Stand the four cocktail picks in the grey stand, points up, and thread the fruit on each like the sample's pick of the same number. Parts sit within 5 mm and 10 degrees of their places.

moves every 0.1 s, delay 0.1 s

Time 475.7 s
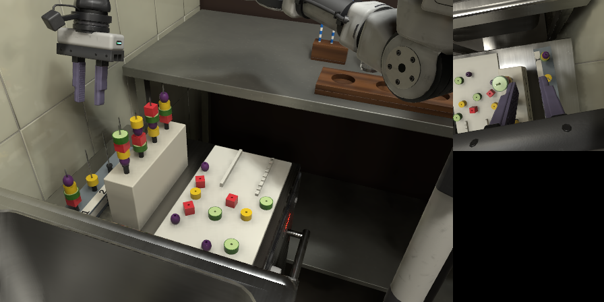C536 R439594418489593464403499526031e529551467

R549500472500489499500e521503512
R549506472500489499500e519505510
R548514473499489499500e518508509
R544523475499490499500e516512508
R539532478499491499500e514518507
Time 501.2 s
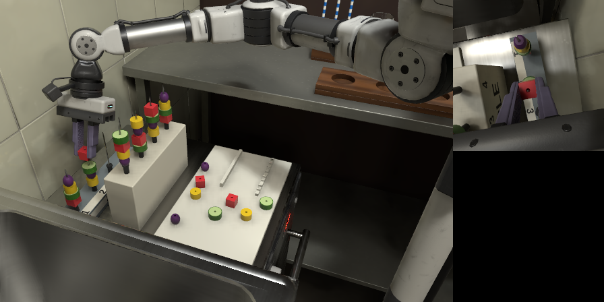C536 R426632425489593465405500531021e521569461

R500510501
R500506500500500500512
R500502500
R500501500
hold
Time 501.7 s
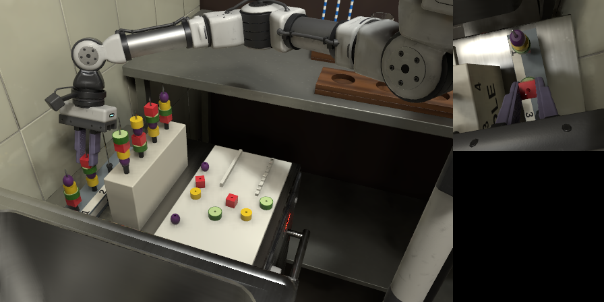C536 R426636425489593465405500531021e521570461

hold
hold
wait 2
R500485500
R500469500500500500508
R501455500e502476504
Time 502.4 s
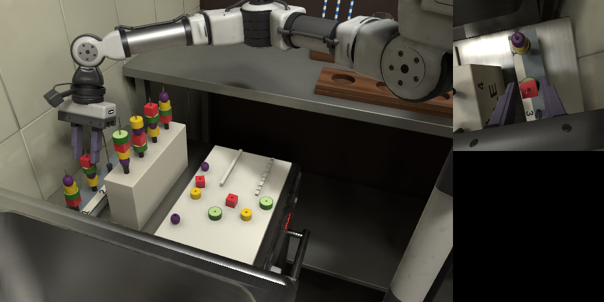C536 R426632425489593465405500531033e521570461

R501449500e501472503
R506447499e504473505
R514449497500499500500e511473508
R527457494500497500500
R539468492500496500500
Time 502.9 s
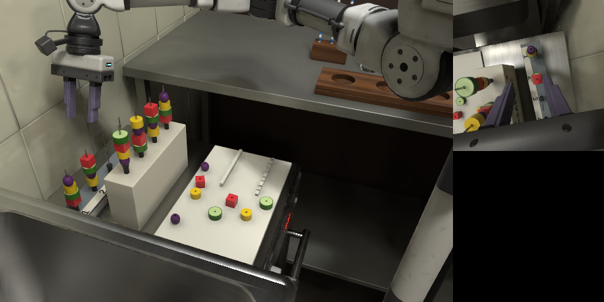C536 R431605424488593466405499530041e524556464

R548481491499496500500
R553493490499495499500e538495520
R554502490499495499500e538500518
R554508489499495499500e538505516
R552516490499495499500e537510514
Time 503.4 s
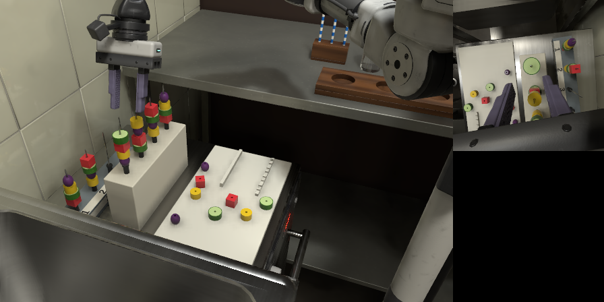C536 R457598419491593465403499523041e543551474

R548525491499495500500e535512511
R541535492499496500500
R535541493499496499500
R530546494
R526548494500498500500e519523502
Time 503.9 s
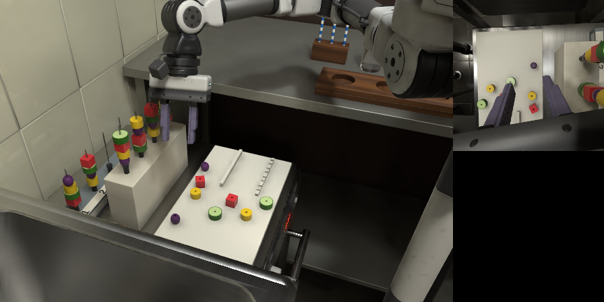C536 R480615414494593463401500515041e561560480

R524549495500498500500e518521501
R524549496500497500500e515521499
R523549496e516521499
R522547496500498500500
R516540497
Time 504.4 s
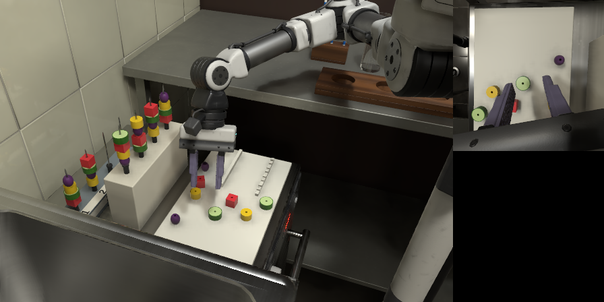C536 R493642411495593463401499511041e571572480

R508531498
R503518500
hold
hold
hold
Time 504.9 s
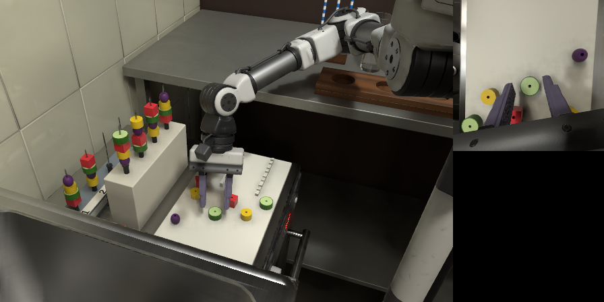C536 R496654411496593463401499510041e574579479

hold
R500510500
R500518500500499500500
R500515500
R500508500
hold
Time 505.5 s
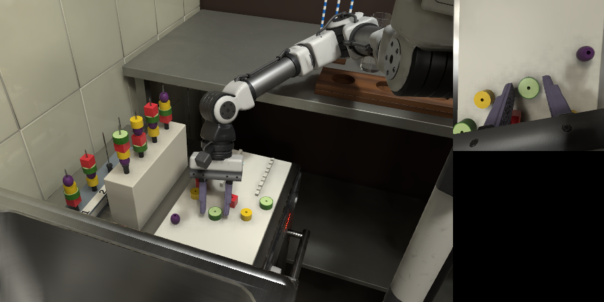C536 R496658411496593463400500510041e574582478

R500501500
R500500500500500500485
R500500500
hold
hold
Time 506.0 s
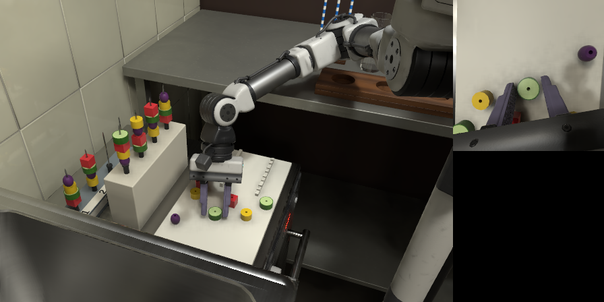C536 R496660411496593463400500509030e573582478

hold
hold
R500498500500500500497
R500485500e500489503
R499470501
R494458503500501500500
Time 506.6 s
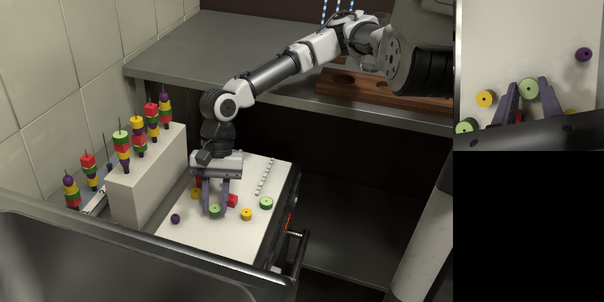C536 R496655411496593463400499509028e573581478

R488451505500502500500
R483449508500503500500e493474504
R480449509500503499500e489475503
R479450509500503499500e488475502
R478450510499503500500e487476500
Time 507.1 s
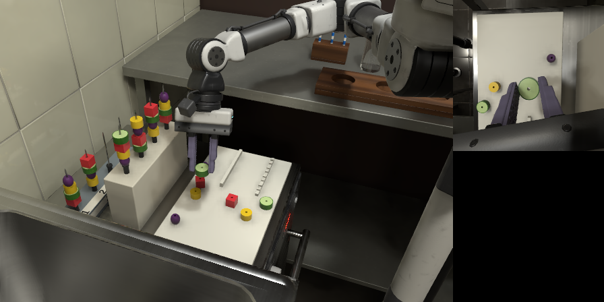C536 R488628414495593463401500514028e571568480

R478450510499503500500e488475500
R477451510500504500500
R473454512500504500500
R468458515500505500500e478480495
R461467518500506500500e475483494
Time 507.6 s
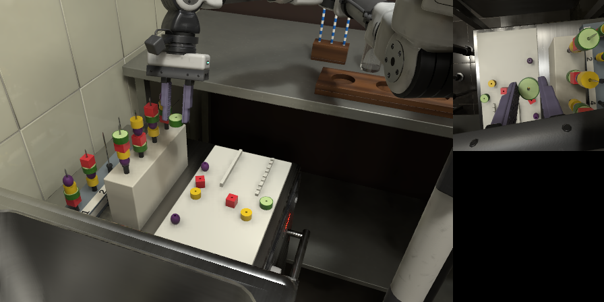C536 R477604420492593463402500520028e563555480

R455476520500507500500e471486492
R452487522500507500500e470492491
R450496523500507501500e467497489
R451506523500507501500e467503488
R454516522500508500500e467507487
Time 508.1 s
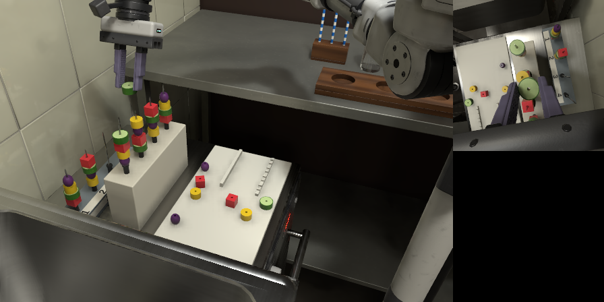C536 R451593433488593464406500533028e547549475

R461527519501507500500e474514489
R468537516501505501500e480519491
R477544512501504501500e486520493
R485547508501503501500
R491540505500502501500
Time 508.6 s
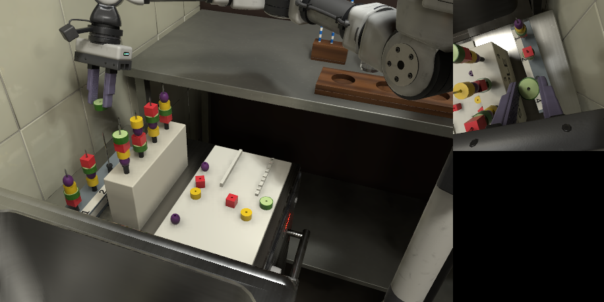C536 R433611441484593466409500542028e533556470

R495528502
R499515501
R500505500
R500501500
hold
R500501500
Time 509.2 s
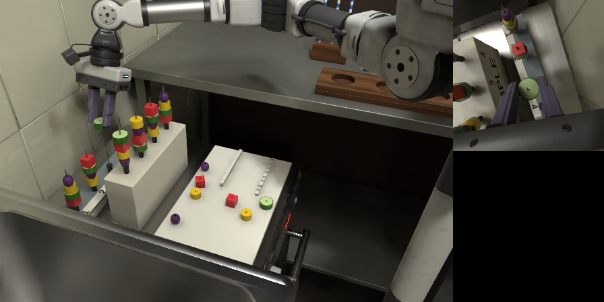C536 R432621442483592466410500543028e531564469

R500507500501500500500e500498500
R500513500
R500513500
R500513500
R500519500
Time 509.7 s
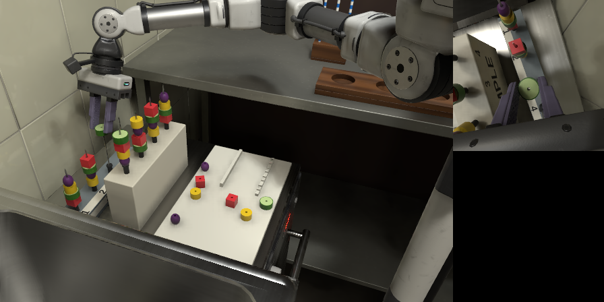C536 R432626442483593466410500543028e531565468

R500527500
R500535500e499515497
R501540500
R501535500
R500527500
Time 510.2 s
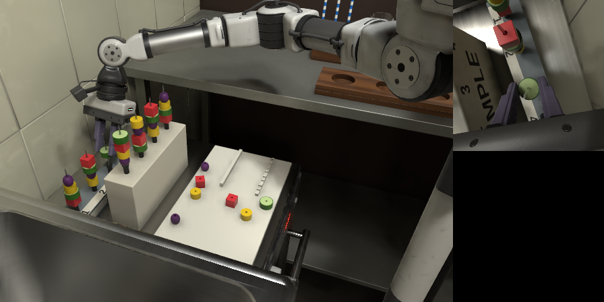C536 R432643442484593466410500543028e530573467

R500516500
R500507500500500500513
hold
R500501500
hold
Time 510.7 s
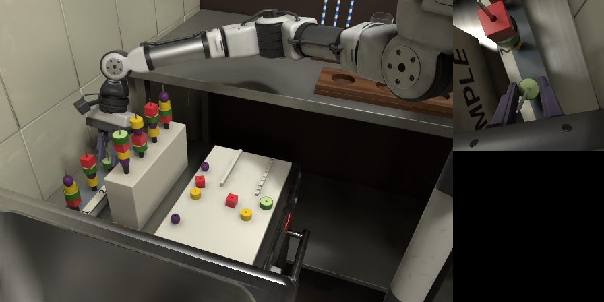C536 R432649442484593466410500543030e530578466

hold
hold
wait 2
R500486500
R500471500500500500490e502482505
R503458499e503476507
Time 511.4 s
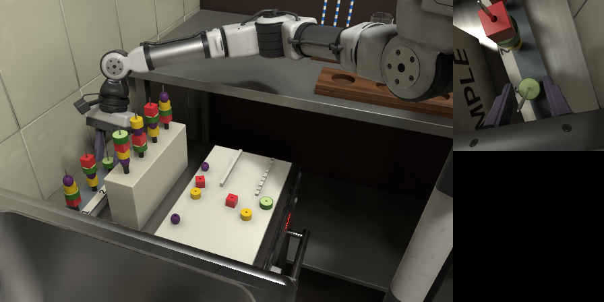C536 R432647442484593466410500543041e530577466

R506452498e506475508
R507449498e507472508
R508449498
R509448498
R510449497
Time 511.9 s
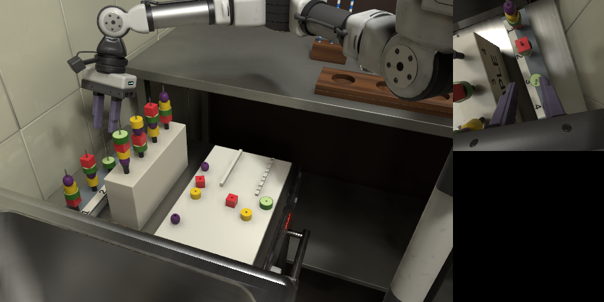C536 R435621441483593467410499543031e534563470

R515451495e513473506
R522455494e516473507
R532464491500499500500e526480510
R541476488e533488512
R546490487e539494513
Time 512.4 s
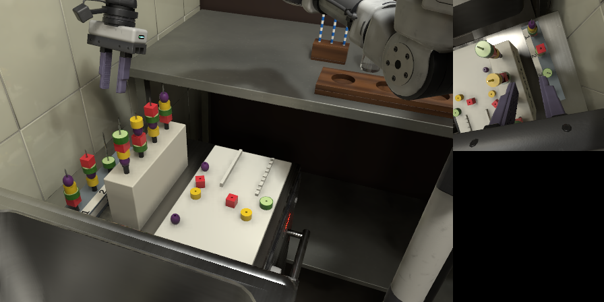C536 R443598439483593467410499543031e543550474

R548505487e540502512
R545519487499499499500e537509510
R541530488e534514508
R537537490e531518506
R534540491e528519504
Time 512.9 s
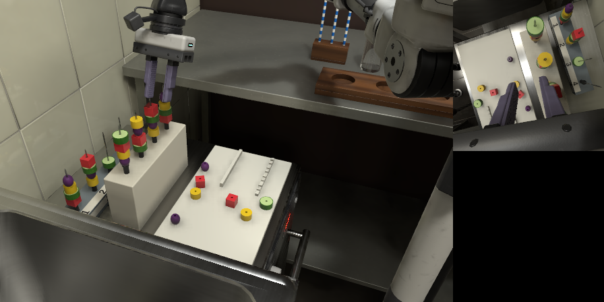C536 R469601431484593467409499542031e564551480

R532541491e526521503
R531541491
R531542491500499500500e525518500
R531542491e525517499
R530541492e525518498
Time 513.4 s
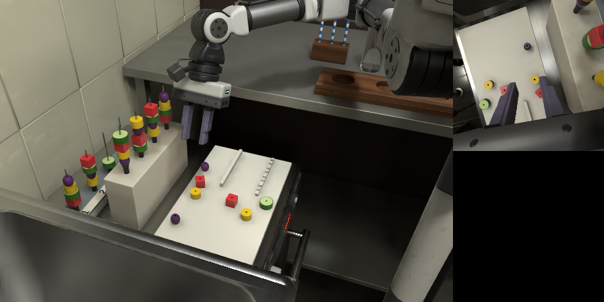C536 R487623426484593466409499542031e579562481

R530542492e525519497
R530542492e523520495
R528540492500499500500e522517495
R520535494
R511528497
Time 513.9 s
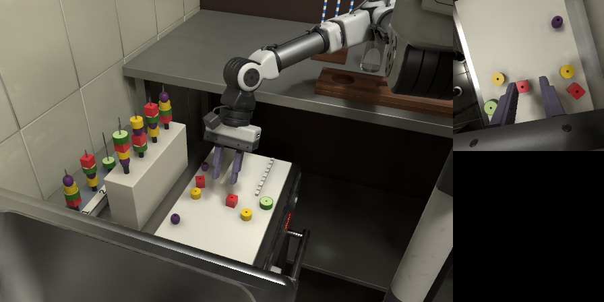C536 R503646421484593466409499541031e592573479

R504516499
hold
hold
hold
hold
R500510501
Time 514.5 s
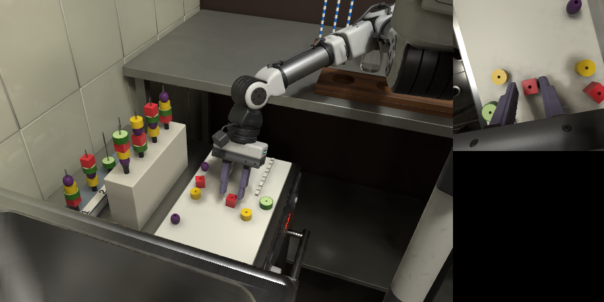C536 R506654420484593466409499540031e594576478

R500519501499499500500
R499516500
R499508500
hold
hold
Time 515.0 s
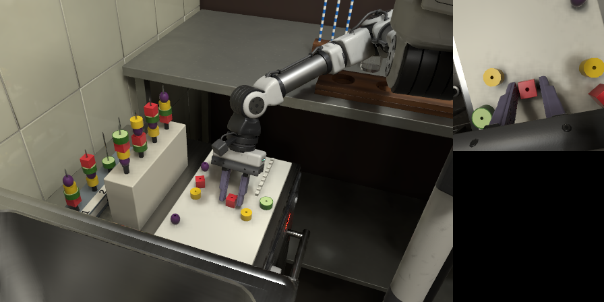C536 R505660420485592465408500540031e593580477

R501500500500500500485
hold
R500500500
hold
hold
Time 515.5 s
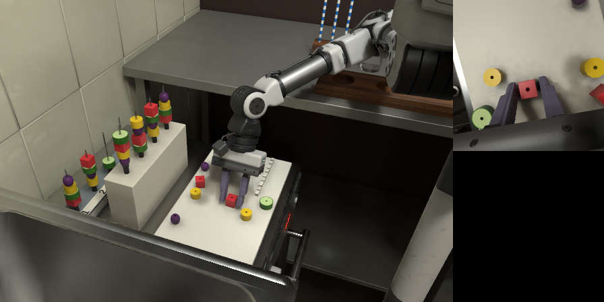C536 R505660420485593465408500540029e593580477

hold
R500497500
R500485500500500499495
R498470501
R490459503500500500500e493478505
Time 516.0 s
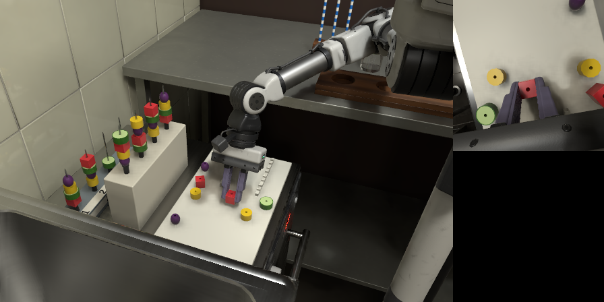C536 R505655420485593465408500540021e593578477

R481454505e485475506
R474454507500499500500
R469456509
R467456509500498500500
R466456509e472479503
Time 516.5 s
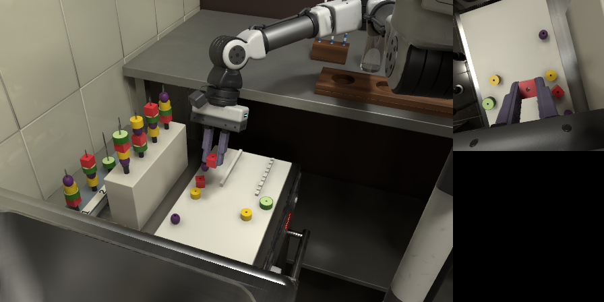C536 R493631424486593465408500539021e585567480

R467456509500499500500e471479501
R467456509500499500500
R466457509e471482498
R465459510500499500500e469478496
R461463511500498500500e466480494
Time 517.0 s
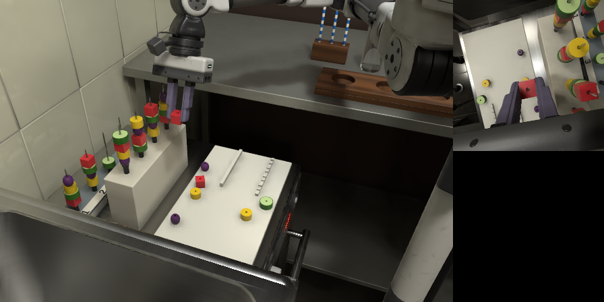C536 R475606429487593465407500537021e569556481

R457467511e463487492
R453475513500499501500e459489489
R450485514500499501500e458495487
R450499514500498501500e457502485
R452514514e460507484
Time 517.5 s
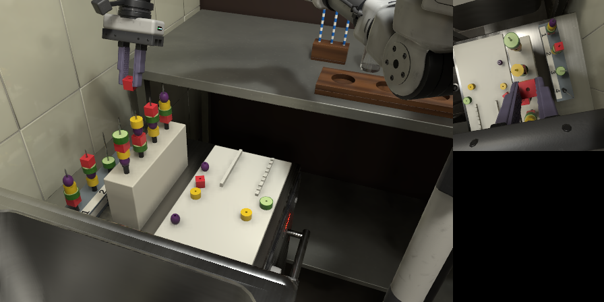C536 R450593436488592464406501533021e548549476

R461530511e468515486
R472542508501499500500e475521488
R480547506e483524491
R485547505e489523493
R491540503
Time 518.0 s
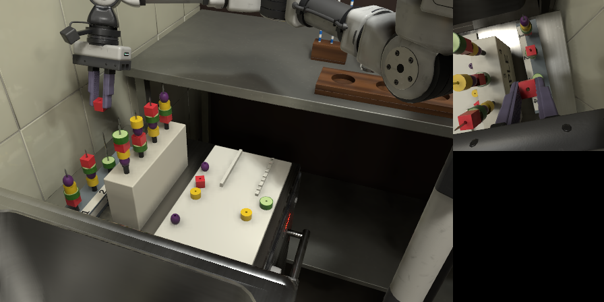C536 R433611441489593464405501531021e531557468

R496529502
R499515501
R500505500500500501500
R500500500
hold
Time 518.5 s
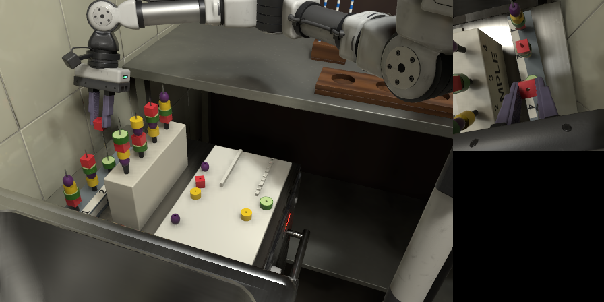C536 R432622442488593464405500531021e529564467

R500501500
R500504500
R500508500501500499500
R500511500
R500512500
R500517500e500506499
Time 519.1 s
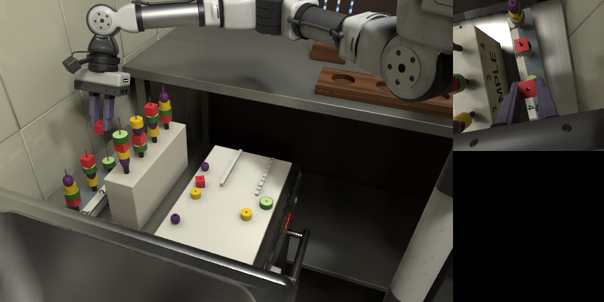C536 R432625442489593465405500531021e528566467

R500523500e501507499
R500530500
R500534500
R500530500
R500522500
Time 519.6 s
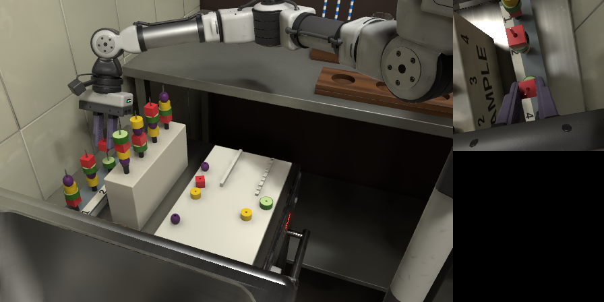C536 R432639442489593465405501531021e528572465

R500512500
R500506500500500500512
R500502500
hold
hold
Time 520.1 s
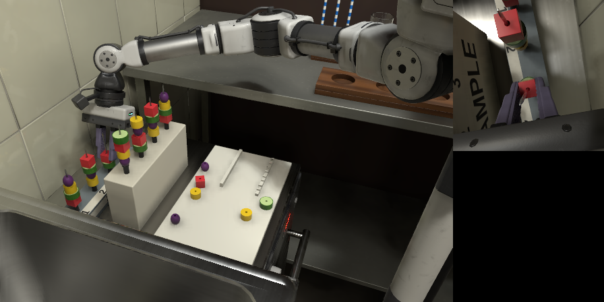C536 R432645442489593465405500531021e527576464

hold
hold
hold
hold
R500485500e503488503
R500469500500500500497
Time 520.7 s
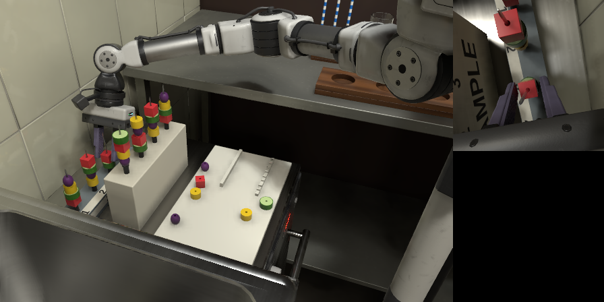C536 R432645442489593465405501531033e527576464

R500455500
R500448500500500500500e503474505
R500445500e503471504
R501444500e502471503
R504445497500501500500e504472503
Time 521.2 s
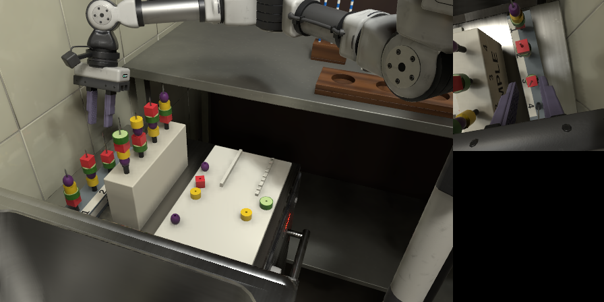C536 R432619442488593465405500532030e529563467

R508447493500502500500e507473504
R517454484500504500500e516476508
R528465477499506500500e524480512
R536479471499508500500e530485514
R540490467499510500500e534488514
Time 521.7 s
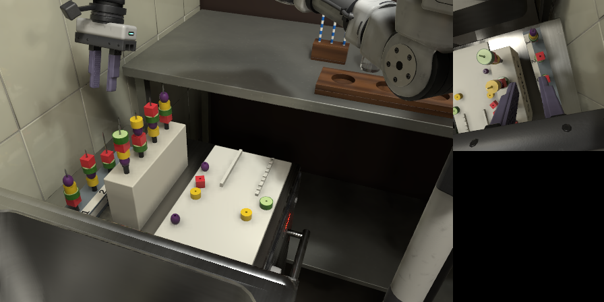C536 R441594434485593466408499539030e536549471

R542498465499511499500e533490512
R542505465499510499500e530494510
R540515467500510500500e526497508
R536526470500510500500e521500506
R529538476499509500500e515507505
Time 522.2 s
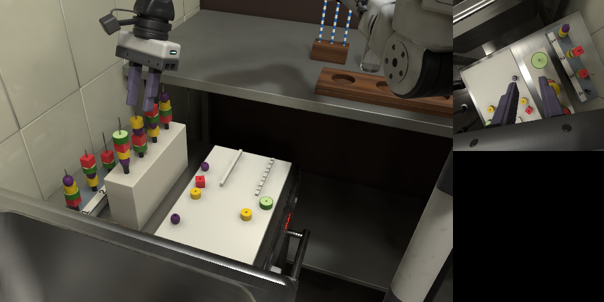C536 R463597416479593470417499556030e553544477

R521546483499507500500e508515504
R513551489499506500500e501519502
R508554493499505500500e499522502
R507555494499505500500e497524501
R507555495500505500500
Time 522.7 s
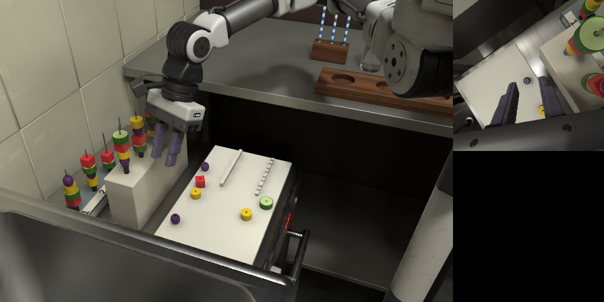C536 R471624408475593472425500566030e557552479

R507554495500504500500
R506552495500504500500
R504544497e496526497
R502533498501502500500e495517497
R501518499
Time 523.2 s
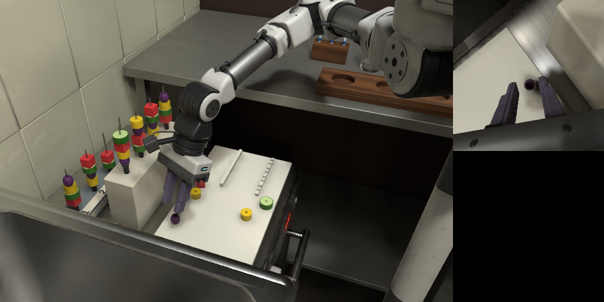C536 R474651406473593474430500571030e555568478

hold
hold
hold
hold
R500510500
R500519500
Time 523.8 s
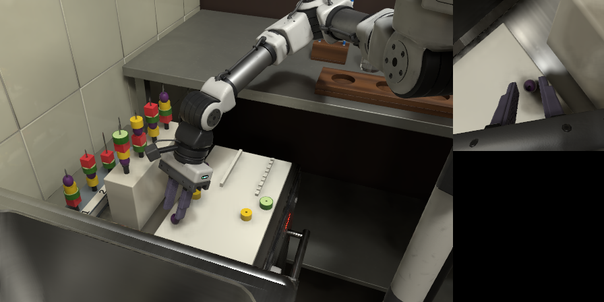C536 R474653406473593474430500572030e554570477

R500516500
R500508500
hold
hold
R500500500499500500486
